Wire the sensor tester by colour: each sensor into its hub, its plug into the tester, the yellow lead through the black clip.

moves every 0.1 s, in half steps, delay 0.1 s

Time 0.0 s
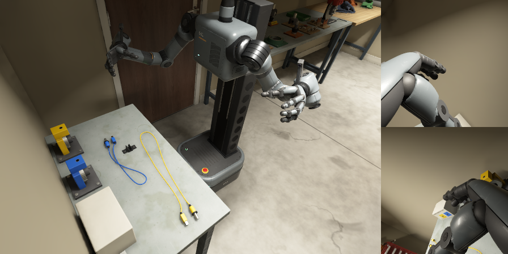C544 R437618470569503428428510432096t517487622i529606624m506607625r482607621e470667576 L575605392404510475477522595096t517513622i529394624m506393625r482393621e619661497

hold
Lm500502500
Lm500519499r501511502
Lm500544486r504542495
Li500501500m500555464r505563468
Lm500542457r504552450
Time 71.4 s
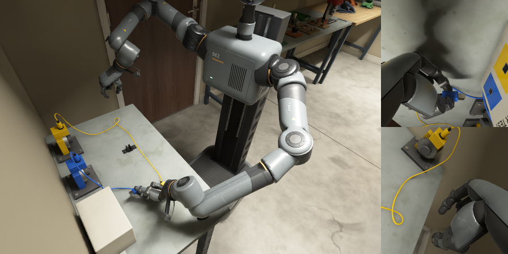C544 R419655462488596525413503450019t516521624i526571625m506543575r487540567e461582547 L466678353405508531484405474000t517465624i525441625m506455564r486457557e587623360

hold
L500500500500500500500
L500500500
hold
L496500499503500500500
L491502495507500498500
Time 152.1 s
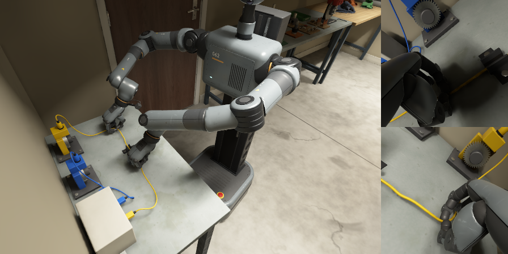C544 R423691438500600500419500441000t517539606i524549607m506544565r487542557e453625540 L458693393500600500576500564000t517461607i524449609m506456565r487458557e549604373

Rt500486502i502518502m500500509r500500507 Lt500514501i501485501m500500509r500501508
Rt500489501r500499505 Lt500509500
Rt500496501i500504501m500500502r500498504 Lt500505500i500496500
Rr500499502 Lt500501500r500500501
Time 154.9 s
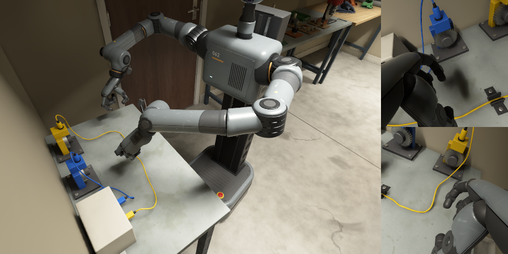C544 R426666452529594484418516444029t517515608i527578609m506544575r487540567e463607556 L455668391492594532574484566029t517485608i527423609m506456575r487459567e561600365

done
